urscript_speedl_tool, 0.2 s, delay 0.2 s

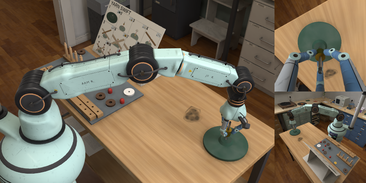R 349 955 873, 0 100 0, -97 -1 24, 22, tips 0 -19 146, 17 9 146, -17 9 146. Base. Camera 1039, 0 65 76, 100 1 0

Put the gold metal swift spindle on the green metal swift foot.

speedl(in_tool([0.000, -0.001, 0.040, 0.01, 0.04, 0.00]), a=5)
rq_move(242)
set_thumb([0.000, 0.000, 0.000])
set_index([0.000, 0.000, 0.000])
set_middle([0.000, 0.000, 0.000])
set_base([0.000, 0.000, 0.00])
